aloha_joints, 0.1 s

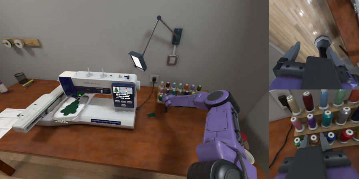R joints 113 73 24 73 -148 -37 123, 541 -735 57, 54 -65 -53, -76 -65 1, 40. L joints 152 1 -26 48 62 -134 30, 529 363 511, 0 0 -100, 0 -100 0, 94. Torso joints 692. Camera 120 -55 675, 64 -50 -58, -62 -79 0
[2.647, 0.012, -0.445, 0.829, 1.076, -2.346, 0.526, 1.00, 1.966, 1.266, 0.420, 1.278, -2.580, -0.640, 2.141, 0.42, 0.692]

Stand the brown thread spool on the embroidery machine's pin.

[2.648, 0.012, -0.445, 0.831, 1.076, -2.346, 0.526, 1.00, 1.950, 1.257, 0.424, 1.262, -2.584, -0.624, 2.152, 0.42, 0.692]
